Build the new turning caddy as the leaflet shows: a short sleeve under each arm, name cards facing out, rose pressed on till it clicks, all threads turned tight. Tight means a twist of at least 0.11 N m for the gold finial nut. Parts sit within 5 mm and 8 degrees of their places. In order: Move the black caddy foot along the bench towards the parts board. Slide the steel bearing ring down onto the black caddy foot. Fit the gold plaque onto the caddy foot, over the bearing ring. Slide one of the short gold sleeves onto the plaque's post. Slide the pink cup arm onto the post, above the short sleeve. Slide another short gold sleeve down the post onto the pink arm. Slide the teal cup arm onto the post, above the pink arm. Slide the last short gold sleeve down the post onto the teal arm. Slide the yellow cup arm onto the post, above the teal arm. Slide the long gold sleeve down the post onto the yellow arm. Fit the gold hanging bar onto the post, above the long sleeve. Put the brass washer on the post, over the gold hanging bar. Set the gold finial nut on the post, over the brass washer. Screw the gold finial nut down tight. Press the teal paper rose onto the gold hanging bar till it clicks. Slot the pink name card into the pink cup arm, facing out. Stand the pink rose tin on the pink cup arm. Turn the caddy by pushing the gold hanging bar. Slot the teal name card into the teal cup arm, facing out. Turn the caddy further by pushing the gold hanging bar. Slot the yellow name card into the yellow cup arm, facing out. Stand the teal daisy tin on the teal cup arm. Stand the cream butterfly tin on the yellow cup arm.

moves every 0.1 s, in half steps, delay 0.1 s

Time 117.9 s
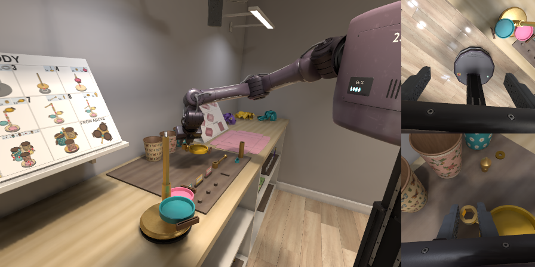C517 R484585483477574563594500534026e564514475 L507484321500600500489500599110e581420296

R507478457500464500500
R504476456500464500500
R504476456500464500500
R506478455500462500500
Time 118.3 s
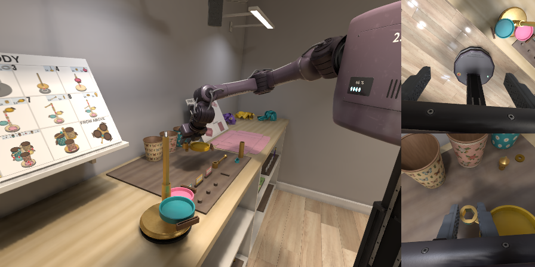C517 R485580473460574554581500559026e570509481 L507484321500600500489500599110e581420296

R506476455500462500500
R504476456500464500500
R505476458500464500500
R505476458500464500500
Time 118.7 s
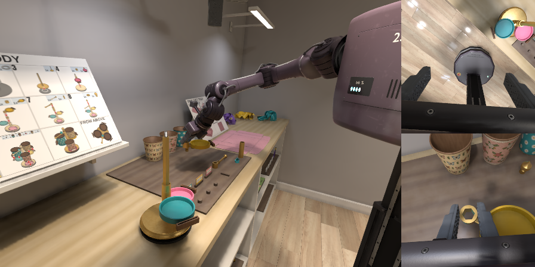C517 R486575464447574541561500579026e577502486 L507484321500600500489500599110e581420296

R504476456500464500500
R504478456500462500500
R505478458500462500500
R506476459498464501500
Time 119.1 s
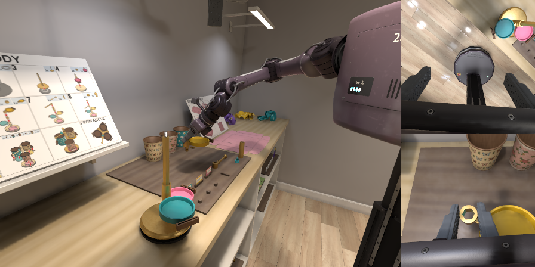C517 R487571454437574525536499593026e583496490 L507484321500600500489500599110e581420296

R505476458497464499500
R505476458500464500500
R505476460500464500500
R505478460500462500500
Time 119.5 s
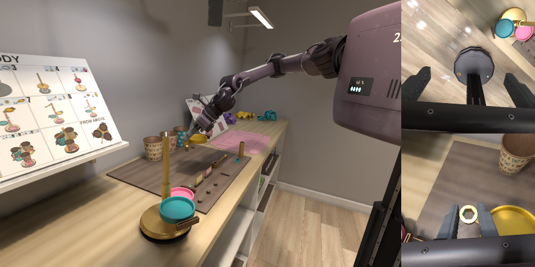C517 R487566445433574506509500600026e588491491 L507484321500600500489500599110e581420296

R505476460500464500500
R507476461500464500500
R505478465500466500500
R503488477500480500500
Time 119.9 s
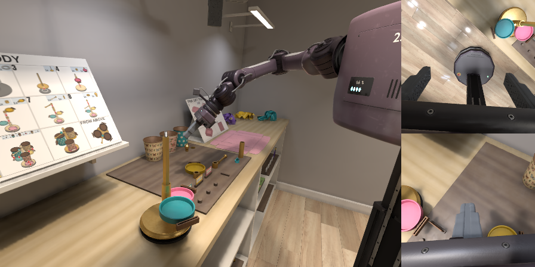C517 R488561437434574487480500598000e591487492 L507484321500600500489500599110e581420296

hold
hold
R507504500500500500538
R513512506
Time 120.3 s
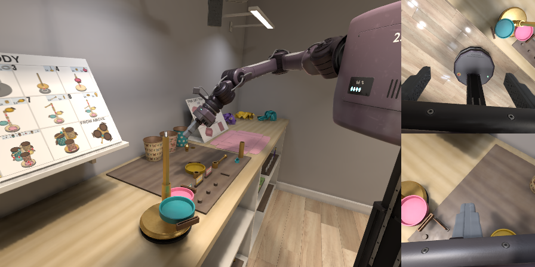C517 R488560435435574483475500597000e591487492 L507484321500600500489500599110e581420296

R522526515500498500500
R533540520500496500500
R540552525500496500500
R545562529500496500500
